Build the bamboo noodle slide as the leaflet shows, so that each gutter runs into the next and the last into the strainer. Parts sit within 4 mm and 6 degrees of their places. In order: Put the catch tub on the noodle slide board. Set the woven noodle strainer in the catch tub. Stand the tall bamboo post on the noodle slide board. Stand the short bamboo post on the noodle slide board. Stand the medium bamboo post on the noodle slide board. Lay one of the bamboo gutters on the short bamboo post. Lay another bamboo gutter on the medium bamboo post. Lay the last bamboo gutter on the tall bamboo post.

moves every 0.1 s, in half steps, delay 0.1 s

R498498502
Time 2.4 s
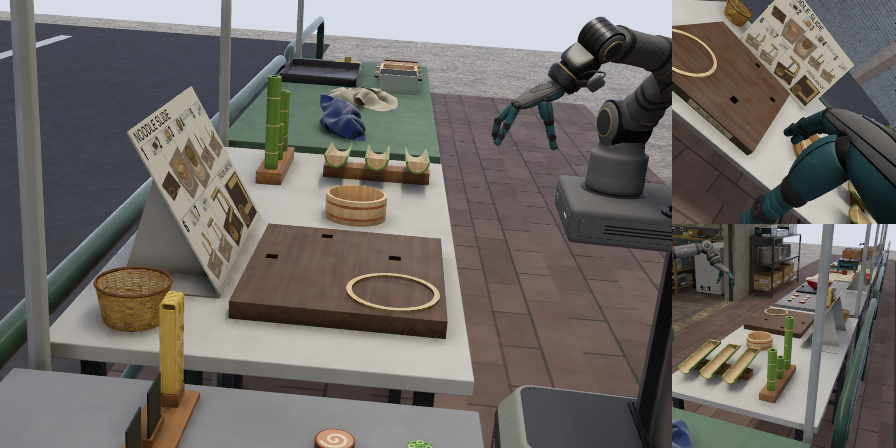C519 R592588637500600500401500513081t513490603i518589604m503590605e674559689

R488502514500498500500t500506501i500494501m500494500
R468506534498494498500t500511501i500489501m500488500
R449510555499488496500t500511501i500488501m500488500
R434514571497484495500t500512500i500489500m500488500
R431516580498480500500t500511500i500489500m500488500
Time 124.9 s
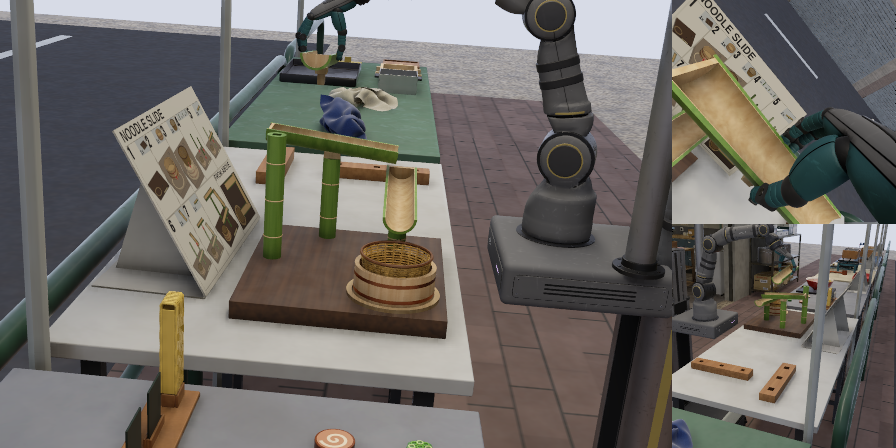C519 R497558664500600501400500507049t515509605i518570606m503570606e598534657

R461500367
R463500365
R465502366
R467506366
R468514371
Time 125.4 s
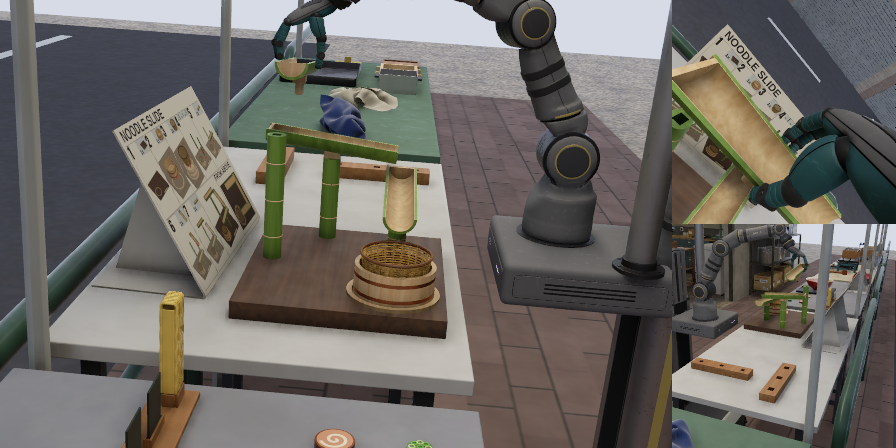C519 R488558636500600501400500506049t515509605i518570606m503570606e587538652

R471524377
R478536403
R485542434
R492532468
R497516487500498500500
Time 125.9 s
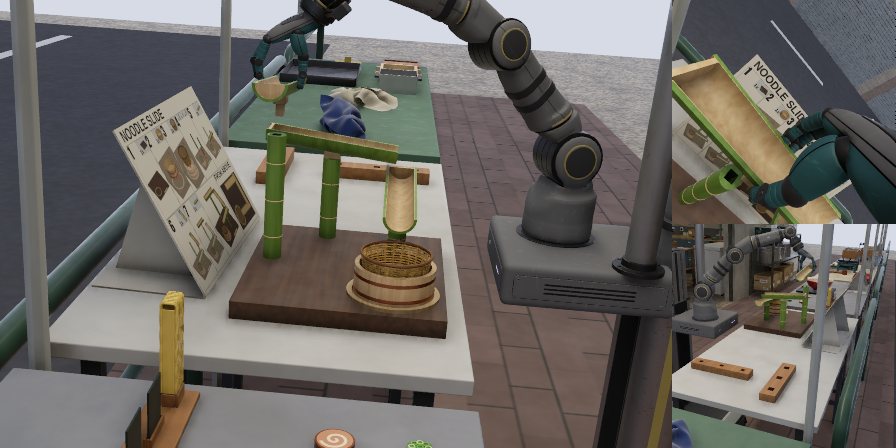C519 R482564612500600501400500507049t515509605i518570606m503570606e575546641

R498504500
hold
hold
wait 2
R501498504
hold
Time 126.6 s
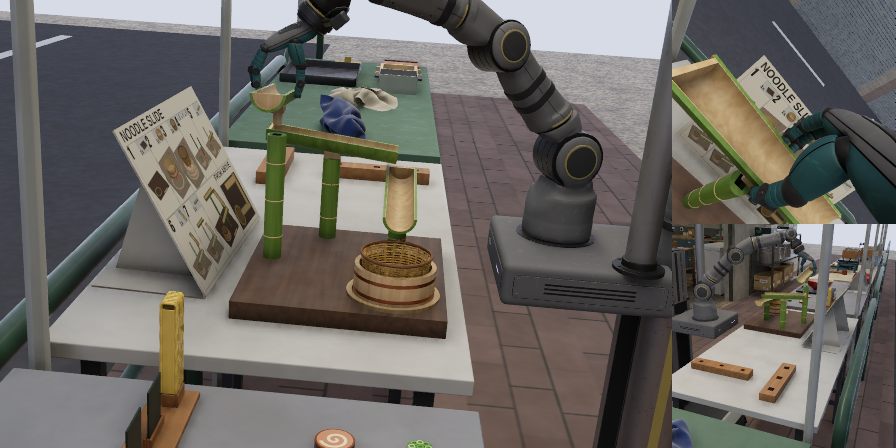C519 R481566610500600501400500506049t515509605i518570606m503570606e575547641

R501498504
hold
hold
R499502504
R499508504
R499514504
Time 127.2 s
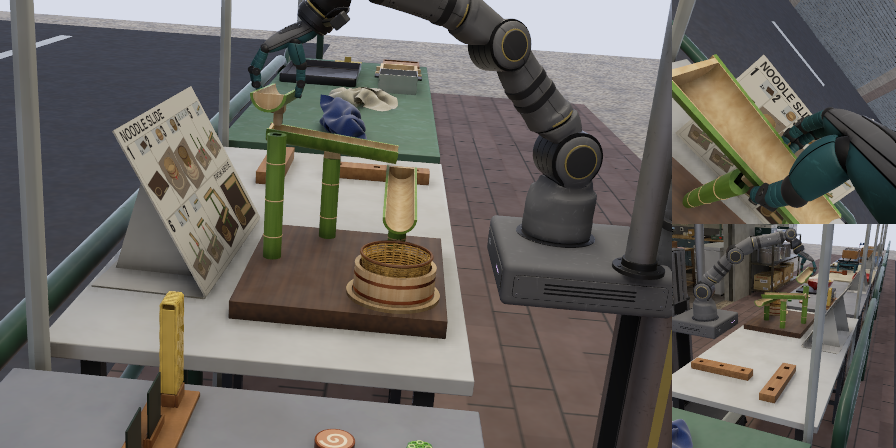C519 R482567611500600501400500506049t515509605i518570606m503570606e575546641

R499516504
R500514502
R500510502
R500508502
R500510502
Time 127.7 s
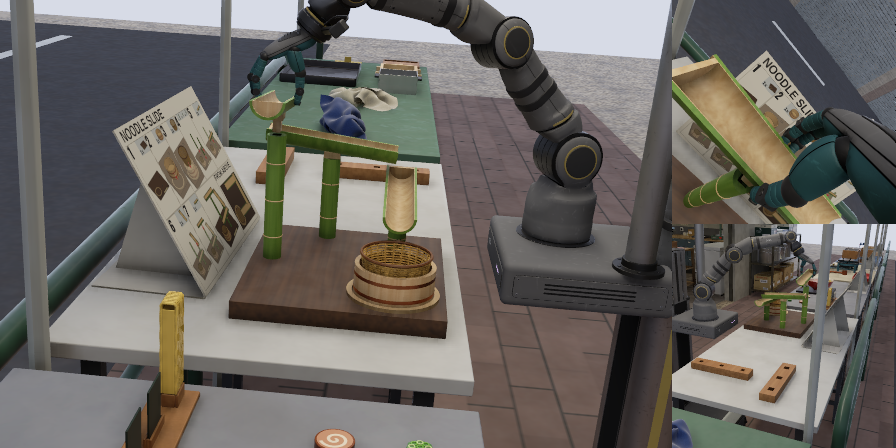C519 R481570611500600501400500506049t515509605i518570606m503570606e577545642

R500510502
R500510502
hold
hold
hold
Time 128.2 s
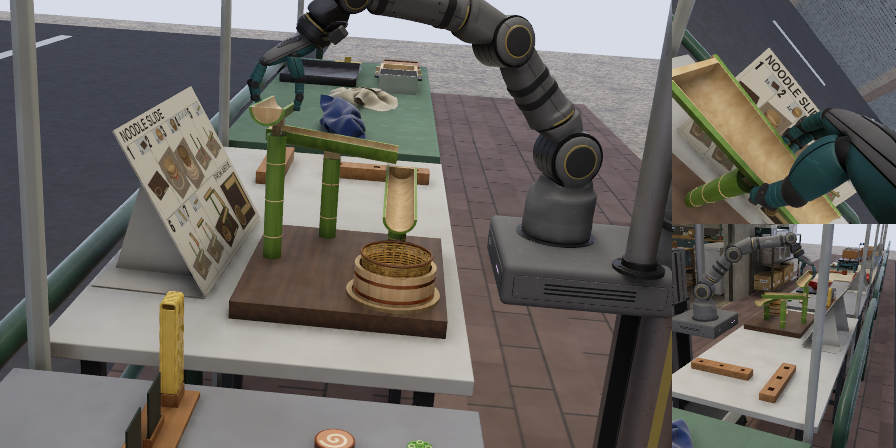C519 R481572611500600501400500506049t515509605i518570606m503570606e577545642

R502510502
R502520502
R500524502
R500520502
R500512502
hold
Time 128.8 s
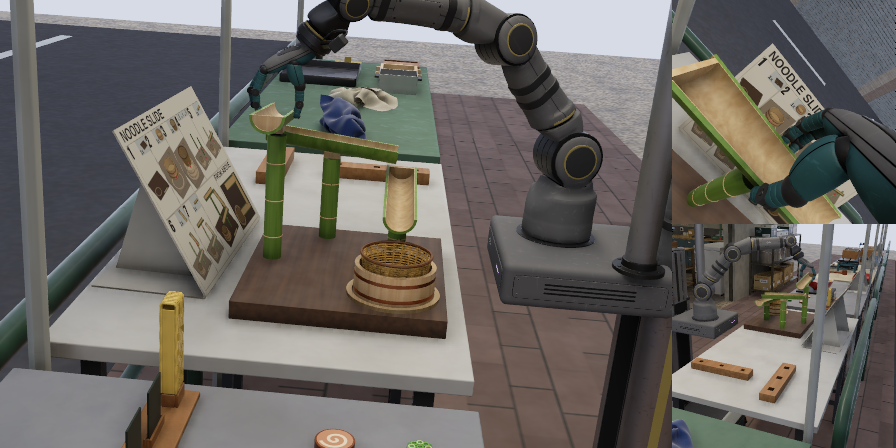C519 R481576611500600501400500506049t515509605i518570606m503570606e578544643

hold
hold
Rt497490500i500510500m500513500
Rt496484499i500514499m500520499
Rt496483498i500517498m500521499
Rt498492499i500509499m500509499
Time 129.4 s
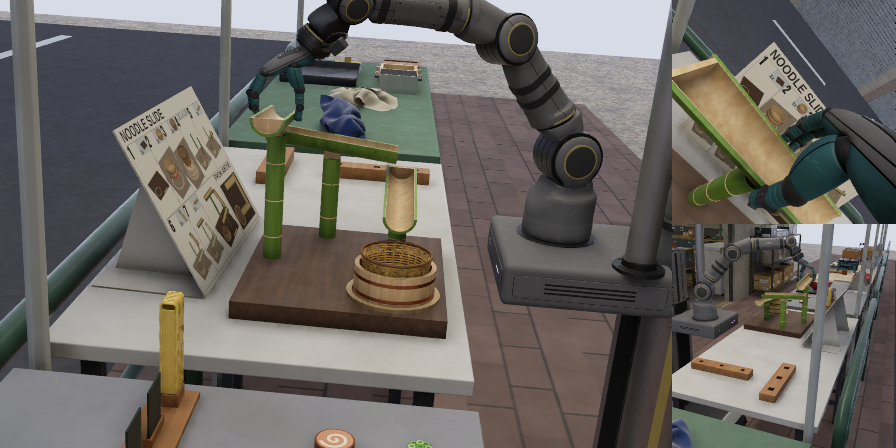C519 R482576611500600501400500506063t513502606i518577606m503579606e578544643

Rt500501499i499500500m500496499
Rt500505500i500495501m500492500
Rm500493500
hold
hold
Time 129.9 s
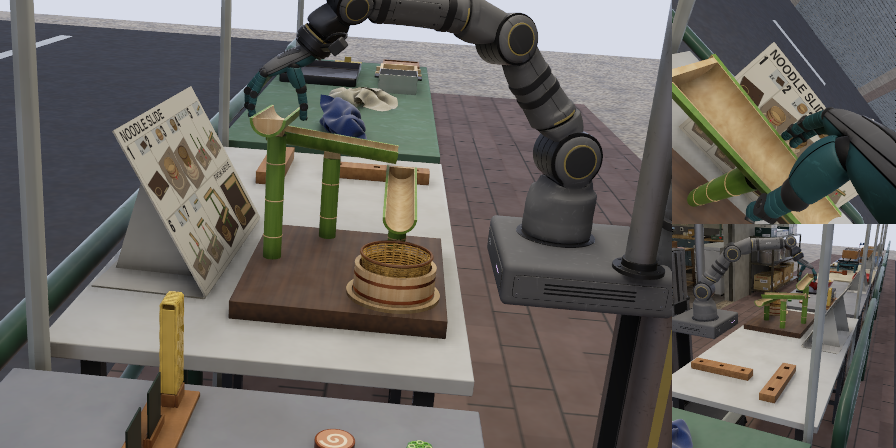C519 R482576611500600501400500506072t511498604i518582605m503583605e578544643

hold
R500480502
R500458502
R500426502
R505410503
R532414513
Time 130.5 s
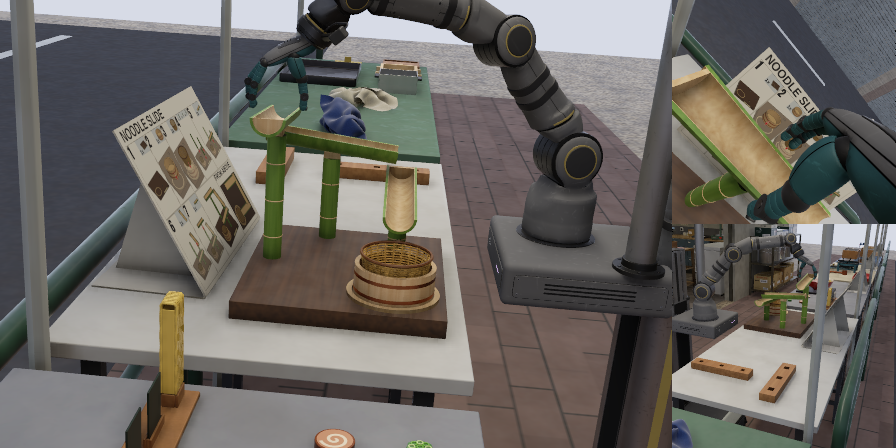C519 R481570611500600501400500506070t511498604i518581605m503581605e577545642

R564432524
R593458534
R608478539
R614492540500502500500
R613498538
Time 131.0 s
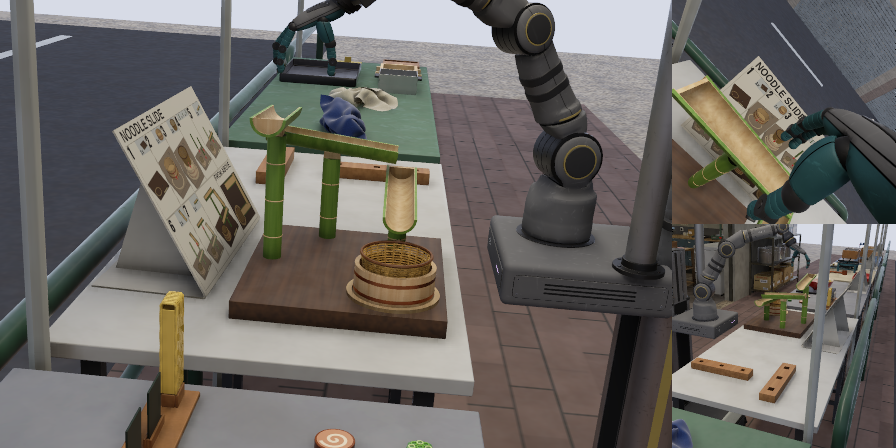C519 R495557615499600501400499506070t511498604i518581605m503581605e588537646

R597498533
R578500529
R547500520
R522500511
hold
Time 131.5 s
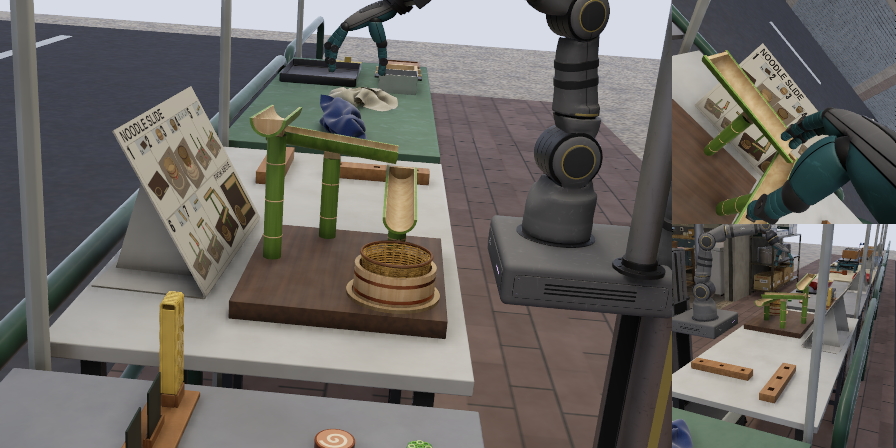C519 R514557621499600501400499507070t511498604i518581605m503581605e611531651

hold
hold
hold
hold
hold
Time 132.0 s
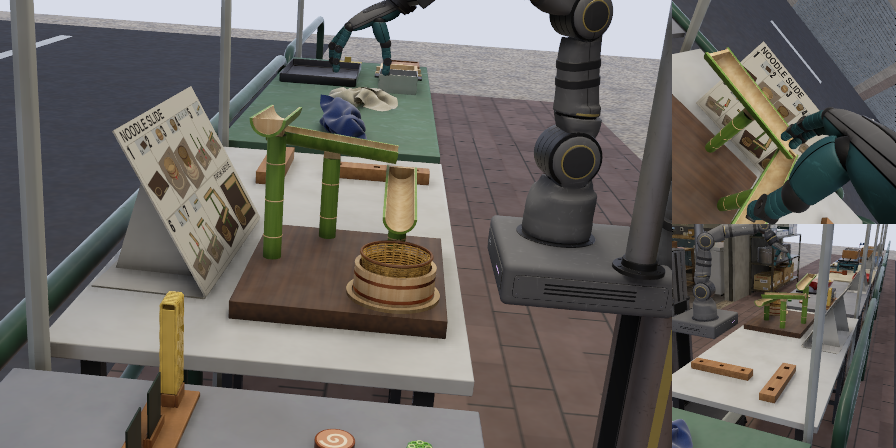C519 R515557621500600501400499507070t511498604i518581605m503581605e611531651

hold
hold
hold
hold
hold
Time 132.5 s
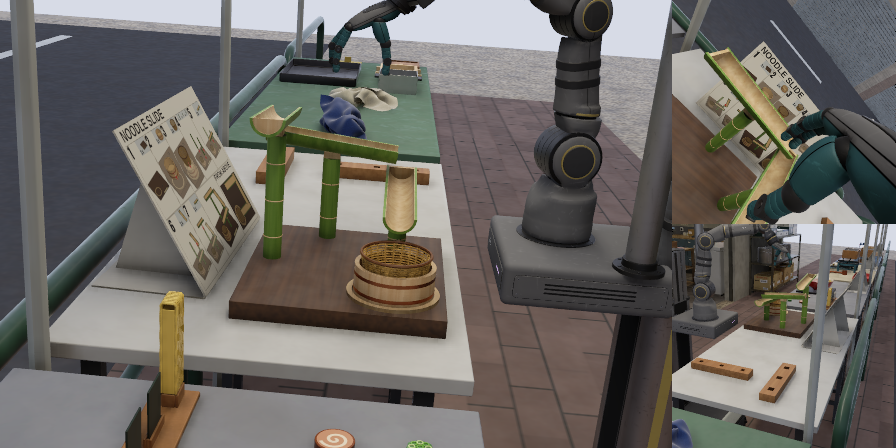C519 R515557621500600501400499507070t511498604i518581605m503581605e611531651

done
